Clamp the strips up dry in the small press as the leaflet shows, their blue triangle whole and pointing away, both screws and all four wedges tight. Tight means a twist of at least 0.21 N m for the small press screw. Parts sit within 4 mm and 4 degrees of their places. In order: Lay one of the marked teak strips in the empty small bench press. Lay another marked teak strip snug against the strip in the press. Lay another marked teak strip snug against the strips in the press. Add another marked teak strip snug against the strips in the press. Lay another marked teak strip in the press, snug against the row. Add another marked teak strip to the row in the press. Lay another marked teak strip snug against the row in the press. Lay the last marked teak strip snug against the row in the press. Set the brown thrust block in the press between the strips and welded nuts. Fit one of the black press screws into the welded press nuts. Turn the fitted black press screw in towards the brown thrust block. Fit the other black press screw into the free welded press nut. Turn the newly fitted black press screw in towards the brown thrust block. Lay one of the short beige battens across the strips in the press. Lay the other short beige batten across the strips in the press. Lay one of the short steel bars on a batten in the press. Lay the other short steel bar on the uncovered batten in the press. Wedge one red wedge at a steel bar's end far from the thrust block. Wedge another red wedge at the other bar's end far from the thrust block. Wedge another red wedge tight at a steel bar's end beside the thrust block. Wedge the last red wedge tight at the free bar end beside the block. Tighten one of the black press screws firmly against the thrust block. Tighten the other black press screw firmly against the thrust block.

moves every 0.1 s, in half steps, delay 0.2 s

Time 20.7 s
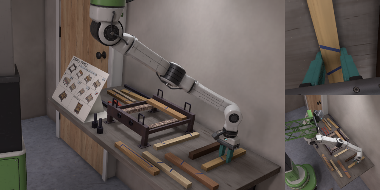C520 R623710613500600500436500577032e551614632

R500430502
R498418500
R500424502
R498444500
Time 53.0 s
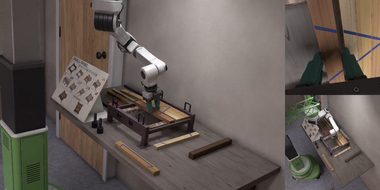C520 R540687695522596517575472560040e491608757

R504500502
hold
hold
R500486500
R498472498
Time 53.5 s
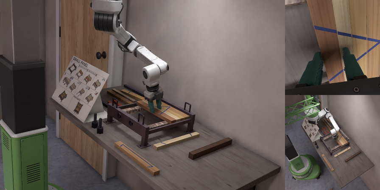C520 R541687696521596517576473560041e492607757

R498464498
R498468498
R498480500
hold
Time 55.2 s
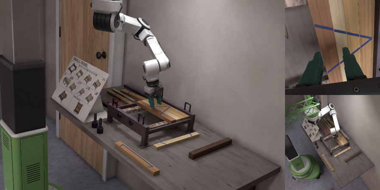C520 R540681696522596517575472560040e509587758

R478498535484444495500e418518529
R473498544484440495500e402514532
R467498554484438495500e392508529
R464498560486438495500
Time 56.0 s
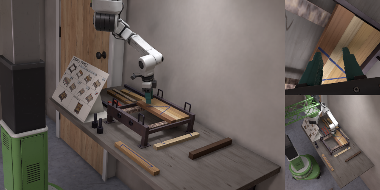C520 R531680712516598513516484597040e477590766

R457502571488438497500e396492489
R457502571488438497500
R457504573490436499500
R457504573490436499500
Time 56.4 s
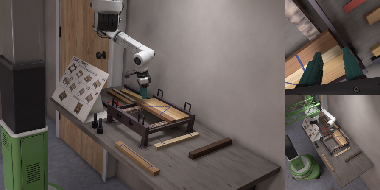C520 R522680726514599510471494596040e452590765

R457506573490438499500
R457506573490438499500
R455508571492436499500e442506472
R457510571492436499500e448508473
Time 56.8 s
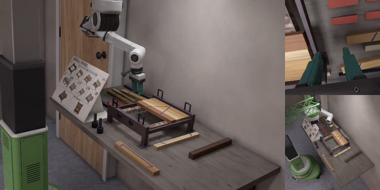C520 R512681744510599508427502569040e431591759

R457512571492438499500e458512473
R458514569492438501500e465514476
R460516568494436502500e475518478
R460518566494436502500e479522479
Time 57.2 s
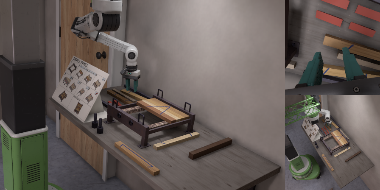C520 R503684759507600505404505529040e422593753

R462524564494436502500e487526481
R464528562494436504500e495528486
R469536554496438504500e503532488
R471542546496438504500e509536489
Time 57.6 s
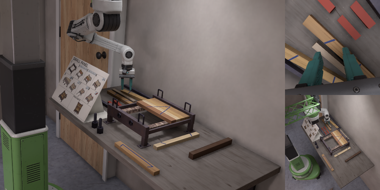C520 R494688772504600502402504482040e419598749

R478546533498446504500e513536489
R489546519498458502500e513532491
R496528508500476500500
R498510502
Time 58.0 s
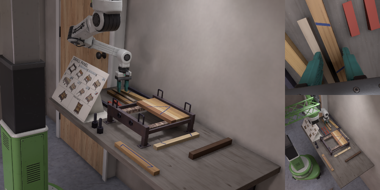C520 R489696781500600500415500447040e421604748

hold
hold
R500514500500500500497
R500528502
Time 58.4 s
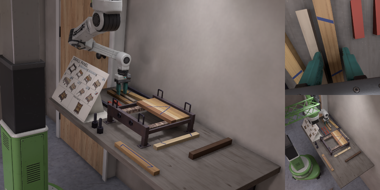C520 R489700782500600500421500438040e422606747

R500536500
R500532500
R500530500
R498526500
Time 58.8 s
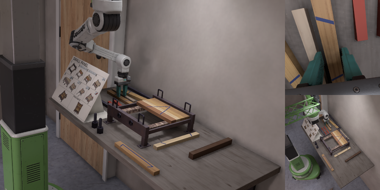C520 R489705782500600500421500438037e424610746

R498516500
hold
hold
R500500500500500500463
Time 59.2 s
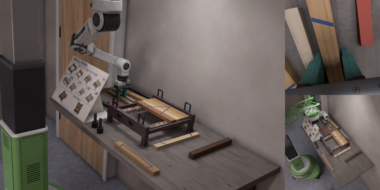C520 R488710782500600500421500438037e425612745

hold
hold
R500498500
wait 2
R500494500
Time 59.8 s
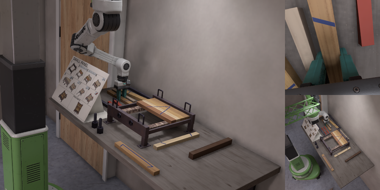C520 R489710782500600500421500438030e425612745

R500476500
R500454500e487472511
R500430500e481458513
R500418500e477452513
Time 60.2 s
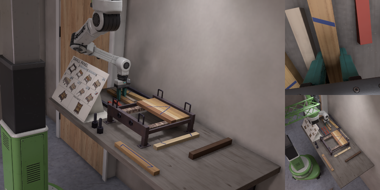C520 R489707782500600500421500438030e424611745

R500426500
R500446498
R500470498
hold
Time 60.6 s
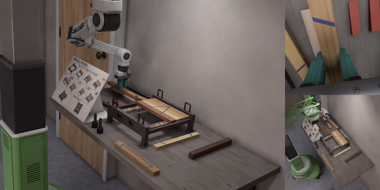C520 R489692782500600500421500438030e420603748

hold
hold
R507482486500508502500
R514462469500518500500
R525444445500534500500
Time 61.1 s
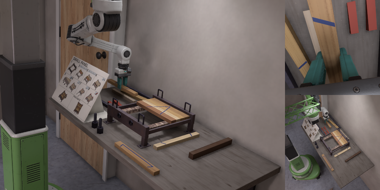C520 R489689782500600500421500438030e419600748

R531436428500546500500e495458514
R537438416500556500500e505456520
R537446416500560500500e513460523
R537458416498562500500e523470523
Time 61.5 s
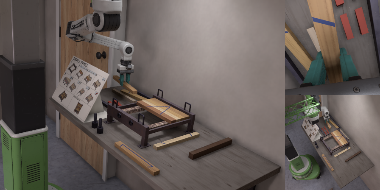C520 R494678769500600500408500462030e418593751

R535466420498562502500
R535474422500562500500
R535478424500562500500
R533482426500560500500
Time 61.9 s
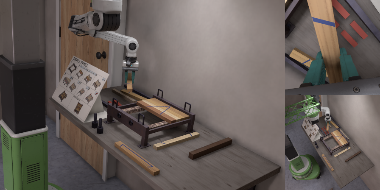C520 R502670752500600500400500506030e424587756

R533486428500560500500e556486530
R532488430498562500500
R530492430498562500500
R530494432500562500500
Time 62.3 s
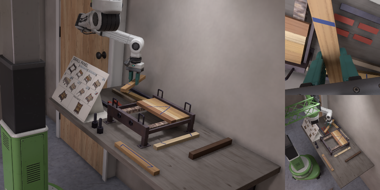C520 R509666737500600501412500548030e435585762

R530496434500560500500
R530498436500560500500e581496521
R528500434500560500500
R528502436500562500500
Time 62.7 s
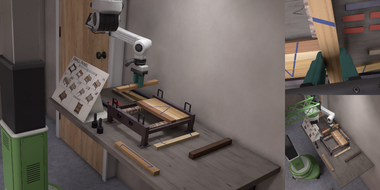C520 R514665725500600500438500578030e446585765

R528504438498562500500
R526504441498562500500
R526504443500560500500
R525506445500560500500e593498494
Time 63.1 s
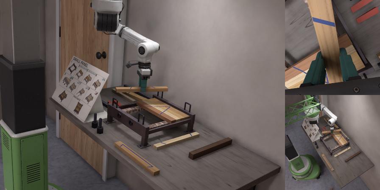C520 R520666711500600500478500598030e464585768

R523506445500562500500e593496490
R521506449500562500500e587496485
R521508451500560500500e583496481
R521508457500560500500
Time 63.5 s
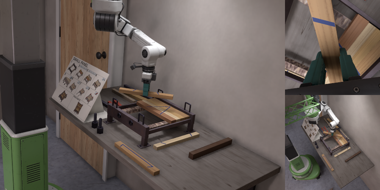C520 R526668698500600500528500596030e488585766

R518506461500560500500
R512504473500556500500
R507504482500548500500
R502502492498528498500
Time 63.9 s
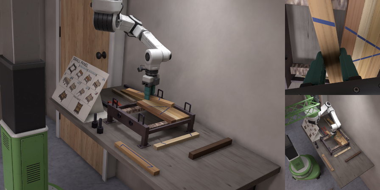C520 R530670690500600500566500575030e502584762

hold
R500498500500500500500
hold
R500498498
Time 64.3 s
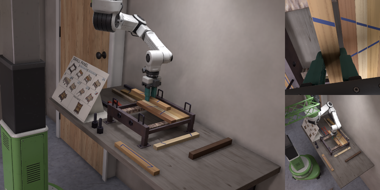C520 R531670688500600500578500562030e504583761

R500508498
R500526498
R500548500
R500566500e503538490
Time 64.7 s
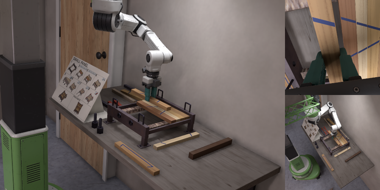C520 R531671688500600500578500563030e504583761

R500568500
R500556500
R500542500
R500534500
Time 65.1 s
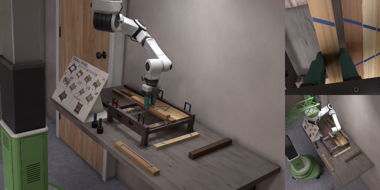C520 R531683688500600500578500562030e504591759

R500524500500500500510
R500510500500500500505
hold
hold
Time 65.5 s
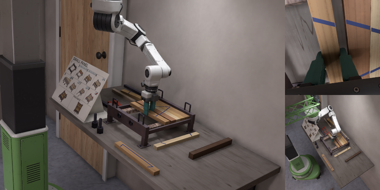C520 R531691688500600500578500563030e504596757

hold
hold
R498498500504500494500
R498494500511500487500
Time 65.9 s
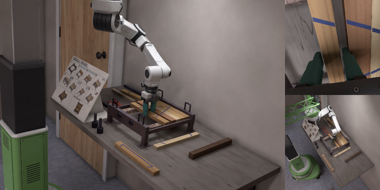C520 R531691688500600500578500563036e504596757

R498490498517500479500
R498488498520500475500
R500488498520500475500
R500488498519500477500
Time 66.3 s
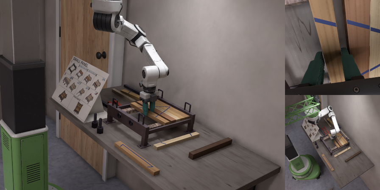C520 R531690688511599509577486562035e505598756

R504490502513500483500
R511496509506500492500
R517498515
R519500515e506482504
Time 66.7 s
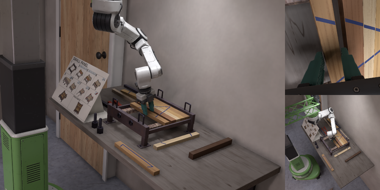C520 R531688688524595519574470560035e507601754

R513500511
R508500506
hold
hold
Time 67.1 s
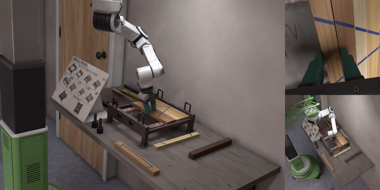C520 R534688691524595520574469559035e508598754

R500476500
R496454500500496498500
R496442508494480496500
R495442520488462495514
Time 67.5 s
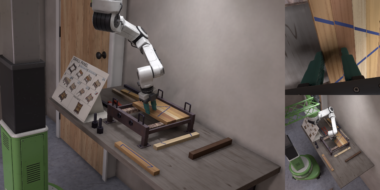C520 R534685691524595520574469559035e508596755

R494454536484450495500
R491470548482444495500
R488486559484442493500e400492532
R488494565484440493500
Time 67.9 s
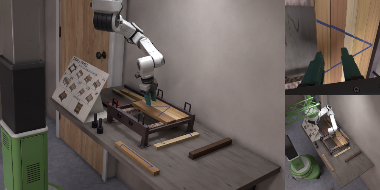C520 R533675695523596518558472577035e498594760

R490502569484440495500
R487506573484442495500
R487510575484442495500
R487512577486440495500
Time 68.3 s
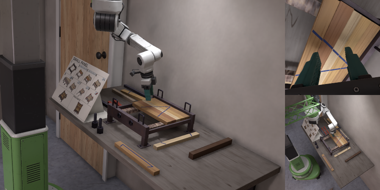C520 R531673708519597516518481596049e476593766

R487516579486440497500e416504491
R487518581486440497500
R487520581488440497500
R487520581488440497500
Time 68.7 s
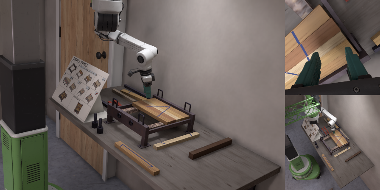C520 R528676724516598513476491597049e456594765

R487522581488440497500
R487524583488440497500
R485526581490440499500
R485524581490440499500e481520485
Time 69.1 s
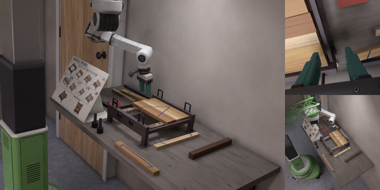C520 R525680741513599510437500577049e443598760

R487526579492440499500
R487526581492440499500
R487528577492440501500
R485526577492440501500
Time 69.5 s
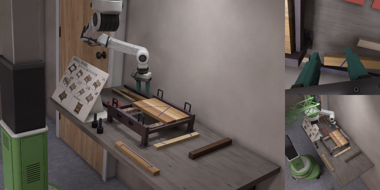C520 R522687760509599507408505538049e438605756

R487526575492440501500e512522493
R487526575494440502500e518518497
R489526571496440502500e524518498
R490526567496438502500e526518498
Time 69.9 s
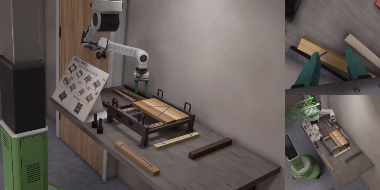C520 R519692775506600504400506500049e439609754

R488524561496438504500e530514500
R491520554496440504500e530512502
R493514540496446504500e526510502
R494510526498454502500e520508501
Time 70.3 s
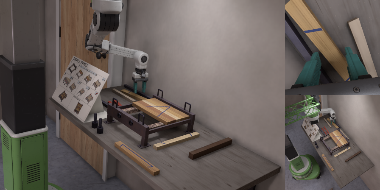C520 R517698790502600501413502452049e446613754

R497504512500472502500
R500500504
hold
R500500500
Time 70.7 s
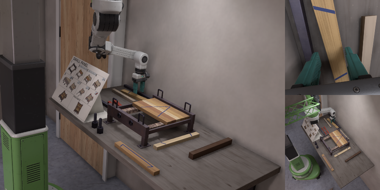C520 R516699795500600500429500430049e449614754

hold
R498508498
R496520496500498500500
R494530494
R496532496
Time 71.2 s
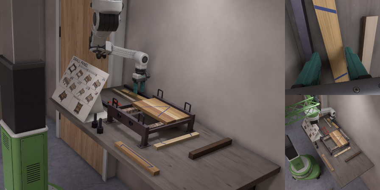C520 R516701795500600500429500430049e450615754

R498532498
R500530500
R500522500
R500510500
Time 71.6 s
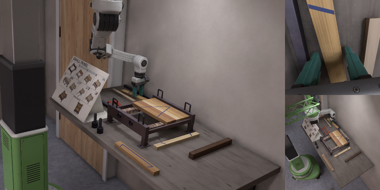C520 R515708794500600500430500429049e451618752

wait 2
R500500500500500500460
R500500500500500500460
R500500500500500500460
hold
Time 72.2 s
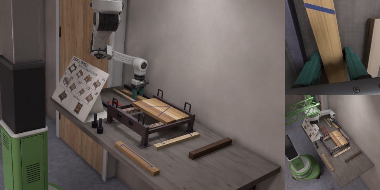C520 R515710794500600500429500429049e452619752

R500498498500500500460
R500498498500500500462
R500498500
hold
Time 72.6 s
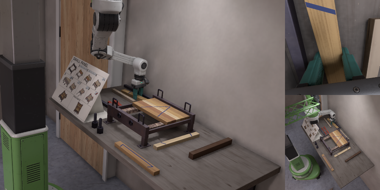C520 R515710794500600500429500429037e452619752

R500486500
R500466500
R500442500e477472515
R500420500e473462518
R500418500e475464516
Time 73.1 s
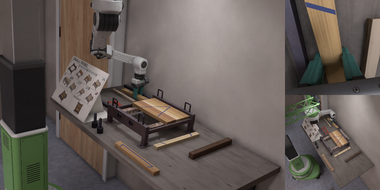C520 R515705794500600500429500429037e450616753

R500434500e481472511
R500460500e490482507
hold
R500494500
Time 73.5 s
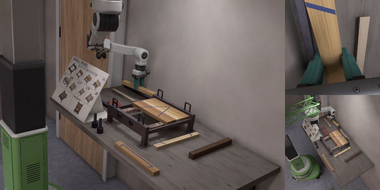C520 R515691794500600500429500429037e445610756

R500498500
hold
R500498498500504500500
R501492488500522500500
R502486474500544500500
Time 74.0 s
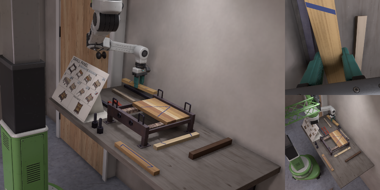C520 R515690794500600500429500429037e445610756

R503478456500558500500
R506472440500562500500e476478502
R506466430500564500500e476474504
R505464424500566500500e476474504
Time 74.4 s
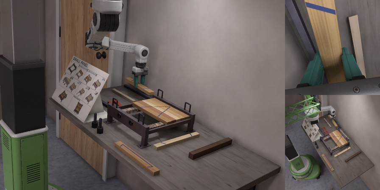C520 R516687789500600500413500451037e443609756

R505464418498566500500e484474507
R505464416498564500500
R508464412498564500500
R508464410500564500500
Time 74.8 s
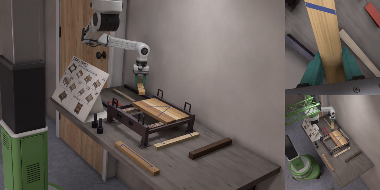C520 R517680774500600501400500496037e438603757

R508464410500564502500e507468516
R508466408500564502500
R508468408498566500500
R508470406498564500500
